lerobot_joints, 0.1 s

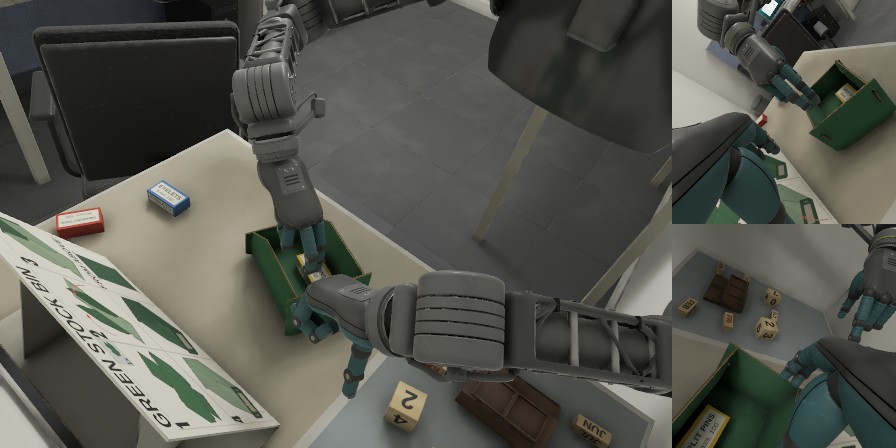R joints 42 50 -49 108 80 -67 -29, 492 -148 944, -1 0 -100, 31 95 -1, 86, tips 15 -4 124, 24 97 126, 6 97 125, -10 40 66. L joints 55 19 -47 78 79 -76 -66, 603 16 986, 25 -10 -96, 20 98 -5, 72, tips 15 12 123, 15 -105 124, 6 -43 74, -10 -40 66. Torso joints 376. Base. Camera 845 187 1503, -55 -42 -72, -70 70 13
{"right_j1.pos": 42.2, "right_j2.pos": 49.8, "right_j3.pos": -48.9, "right_j4.pos": 108.2, "right_j5.pos": 80.2, "right_j6.pos": -67.1, "right_j7.pos": -28.7, "right_grip.pos": 89, "right_thumb_x.pos": 15.5, "right_thumb_y.pos": -3.7, "right_thumb_z.pos": 124.2, "right_index_x.pos": 24.0, "right_index_y.pos": 96.7, "right_index_z.pos": 125.7, "right_middle_x.pos": 6.4, "right_middle_y.pos": 97.4, "right_middle_z.pos": 125.3, "right_ring_x.pos": -9.9, "right_ring_y.pos": 40.1, "right_ring_z.pos": 65.6, "left_j1.pos": 55.0, "left_j2.pos": 19.3, "left_j3.pos": -47.3, "left_j4.pos": 77.9, "left_j5.pos": 78.7, "left_j6.pos": -75.6, "left_j7.pos": -65.9, "left_grip.pos": 75, "left_thumb_x.pos": 14.8, "left_thumb_y.pos": 12.4, "left_thumb_z.pos": 122.9, "left_index_x.pos": 15.0, "left_index_y.pos": -105.5, "left_index_z.pos": 123.7, "left_middle_x.pos": 6.4, "left_middle_y.pos": -43.3, "left_middle_z.pos": 74.0, "left_ring_x.pos": -9.8, "left_ring_y.pos": -40.4, "left_ring_z.pos": 65.6, "t1.pos": 376.1, "forward.pos": 0.0, "left.pos": 0.0, "turn_left.pos": 0.0}

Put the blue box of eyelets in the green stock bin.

{"right_j1.pos": 41.8, "right_j2.pos": 50.2, "right_j3.pos": -49.0, "right_j4.pos": 108.8, "right_j5.pos": 80.2, "right_j6.pos": -66.9, "right_j7.pos": -28.4, "right_grip.pos": 89, "right_thumb_x.pos": 15.5, "right_thumb_y.pos": -3.6, "right_thumb_z.pos": 124.3, "right_index_x.pos": 24.1, "right_index_y.pos": 96.8, "right_index_z.pos": 125.7, "right_middle_x.pos": 6.4, "right_middle_y.pos": 97.3, "right_middle_z.pos": 125.3, "right_ring_x.pos": -9.9, "right_ring_y.pos": 40.1, "right_ring_z.pos": 65.7, "left_j1.pos": 54.6, "left_j2.pos": 19.6, "left_j3.pos": -47.4, "left_j4.pos": 78.7, "left_j5.pos": 78.7, "left_j6.pos": -75.6, "left_j7.pos": -65.4, "left_grip.pos": 75, "left_thumb_x.pos": 14.8, "left_thumb_y.pos": 12.4, "left_thumb_z.pos": 123.1, "left_index_x.pos": 15.0, "left_index_y.pos": -105.5, "left_index_z.pos": 123.8, "left_middle_x.pos": 6.4, "left_middle_y.pos": -43.5, "left_middle_z.pos": 73.7, "left_ring_x.pos": -9.9, "left_ring_y.pos": -40.5, "left_ring_z.pos": 64.8, "t1.pos": 376.1, "forward.pos": 15.3, "left.pos": 0.4, "turn_left.pos": 0.0}
